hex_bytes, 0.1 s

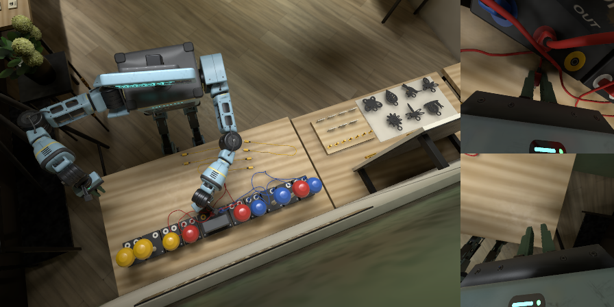R -556 1205 245, 13 98 -14, -73 0 -69, 16. L -81 1394 217, 0 100 -1, -77 -1 -64, 13. Base. Camera 2208, 4 94 35, 100 -5 0

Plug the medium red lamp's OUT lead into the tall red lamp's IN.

800800800800800800DB37AB7E37BF8027FC7CCFFF800800800
